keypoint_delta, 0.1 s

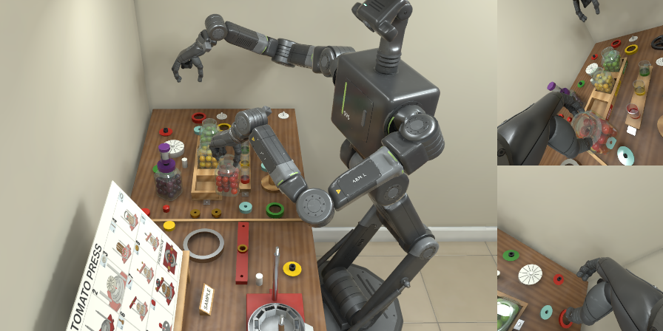R -216 935 1665, 0 100 0, -100 0 8, 61, tips 15 9 125, 24 85 125, 7 85 126, -10 40 66, -21 39 60. L -64 997 1260, 1 100 0, 81 -1 -59, 46, tips 15 -17 125, 25 -77 126, 7 -77 125, -10 -43 56, -22 -42 51. Base. Camera 1191, 0 63 78, 100 0 0

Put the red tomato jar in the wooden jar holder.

R500500500496500501505500500t500500500i500500500m500501500r500500500l500500500 L458501539489501512508500488t504459486i497523495m499522493r500500500l500500500 B500500500
